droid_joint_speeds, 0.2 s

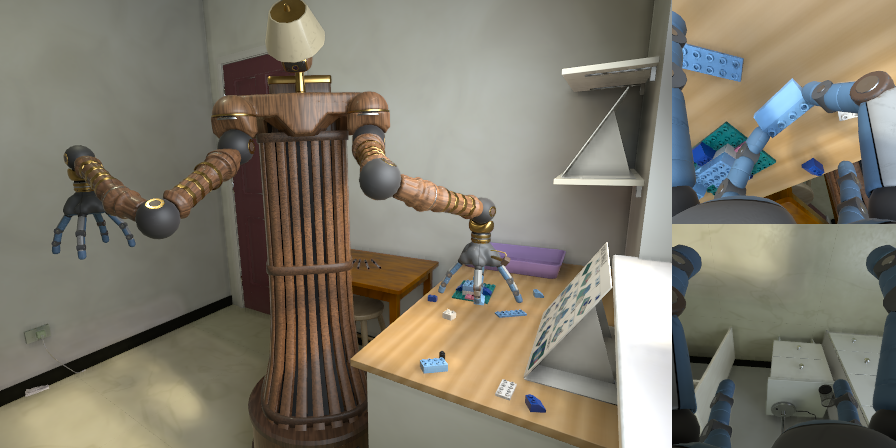R joints 17 64 76 123 -75 -115 -144, 230 -701 286, 0 0 -100, 98 17 0, 195, tips 0 -110 179, 109 0 179, 0 109 179, -109 0 179. L joints -11 80 117 125 -65 -75 31, 359 549 77, 0 0 -100, 87 -50 0, 57, tips 0 39 178, 121 0 175, 0 -38 178, -119 0 175. Torso joints 370. Base. Camera 1487 -11 566, -98 8 -20, 9 100 -4

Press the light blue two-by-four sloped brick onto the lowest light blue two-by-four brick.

[0.00, 0.00, 0.00, 0.00, 0.00, 0.00, 0.00, 0.00, 0.000, 0.000, 0.000, 0.000, 0.000, 0.000, 0.000, 0.000, 0.000, 0.000, 0.000, 0.000, 0.49, 0.10, 0.08, 0.16, 0.05, 0.04, 0.68, 0.79, 0.000, 0.000, 0.000, 0.000, 0.000, 0.000, 0.000, 0.000, 0.000, 0.006, 0.000, 0.006, 0.002, 0.000, 0.000, 0.00]
